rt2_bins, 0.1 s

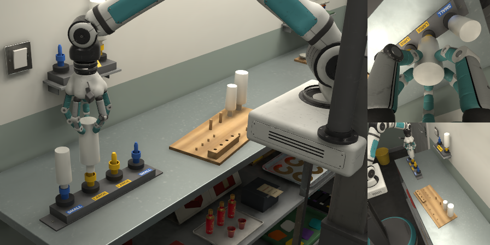R 531 411 236, 0 0 -100, 100 0 0, 43, tips 0 -29 146, 28 -9 147, 18 24 146, -17 24 146, -29 -9 146. Base. Camera -490 1265 865, 57 -70 -42, -76 -64 4

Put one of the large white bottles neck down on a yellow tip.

0 128 128 126 128 128 128 209 128 128 128 128 128 128 128 128 128 128 128 128 128 128 128 128 128 128
